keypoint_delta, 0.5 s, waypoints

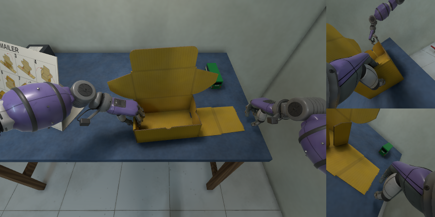R 360 543 372, 0 100 0, -20 0 98, 17, tips 15 24 125, 15 69 125, 6 43 74, -10 40 66. L -106 527 338, 21 98 3, -97 21 -12, 4, tips 15 -37 123, 23 -55 125, 5 -56 125, -12 -57 121. Base. Head 0 52. Camera 584, 0 79 62, 100 0 0

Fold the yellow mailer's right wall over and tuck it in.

R504500494501500496499500504t500499500i500501500m500500500r500500500 L502504500504499501496501499t499473488i497517492m500510496r500504499 B501498505
